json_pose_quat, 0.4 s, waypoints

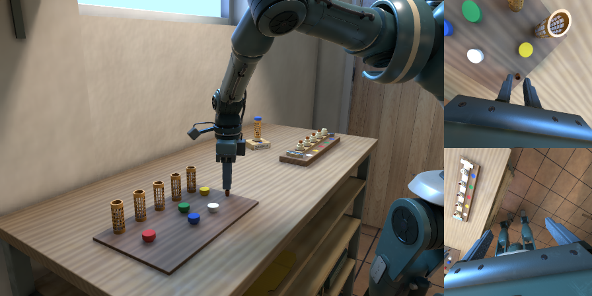R 399 -121 377, 0 0 -100, 0 -100 0, 110. L 133 555 48, 1 0 -100, 98 -18 1, 23. Base. Camera -690 648 392, 95 -9 -29, -10 -100 0
{"right": {"position": [0.399, -0.121, 0.377], "rotation": [0.001, -1.000, 0.001, 0.000], "gripper": 0.110}, "left": {"position": [0.133, 0.555, 0.048], "rotation": [0.003, 0.770, 0.638, 0.004], "gripper": 0.023}, "base": [0.000, 0.000, 0.000]}

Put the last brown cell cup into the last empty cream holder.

{"left": {"position": [0.134, 0.555, 0.028], "rotation": [0.004, 0.770, 0.638, -0.002], "gripper": 0.022}}
